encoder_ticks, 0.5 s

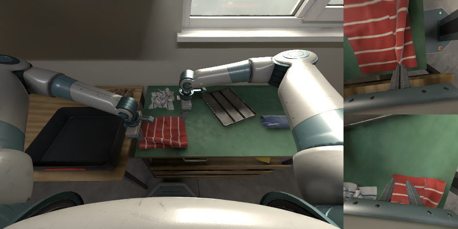R joints 91 24 -107 106 -94 74 -8, 553 -70 55, 0 0 -100, -100 -1 0, 39. L joints 94 38 -120 133 72 -68 8, 422 174 25, 1 0 -100, -100 -1 -1, 2. Torso joints 700. Base. Head 0 52. Camera 131 1 618, 61 0 -79, 0 -100 0
3082,2320,830,3253,978,2889,1958,39,3112,2483,683,3558,2866,1272,2138,2,700,0,0,2048,2049,2640

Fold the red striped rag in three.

3082,2320,831,3253,978,2889,1958,39,3109,2484,682,3564,2860,1270,2145,0,700,0,0,2048,2050,2639
